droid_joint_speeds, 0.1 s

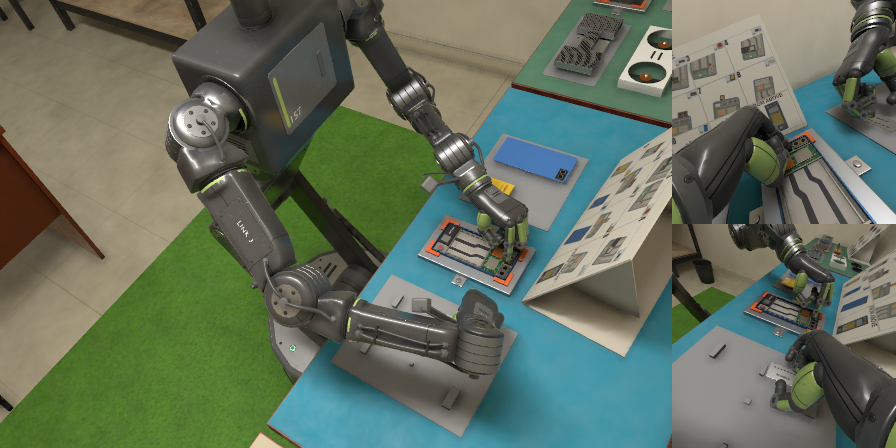R joints 53 22 -43 51 87 -100 -65, 477 -160 21, -41 -2 -91, -4 100 0, 19, tips 17 23 107, 17 71 108, 7 44 74, -10 40 66, -21 39 60. L joints 12 16 -37 108 -2 -47 45, 496 11 30, 34 -39 -86, -91 9 -40, 0, tips 21 -44 80, 17 -50 125, 6 -44 74, -10 -40 66, -22 -39 59. Torso joints 465. Base. Camera 750 -621 1010, -47 43 -77, 81 56 -18

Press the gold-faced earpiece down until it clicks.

[0.00, 0.00, 0.00, 0.00, 0.00, 0.00, 0.00, 0.80, 0.000, 0.000, 0.000, 0.000, 0.000, 0.000, 0.000, 0.000, 0.000, 0.000, 0.000, 0.000, 0.000, 0.000, 0.000, 0.00, 0.00, 0.00, 0.00, 0.00, 0.00, 0.00, 1.00, 0.000, 0.000, 0.000, 0.000, 0.000, 0.000, 0.000, 0.000, 0.000, 0.000, 0.000, 0.000, 0.000, 0.000, 0.000, 0.000, 0.000, 0.000, 0.00]
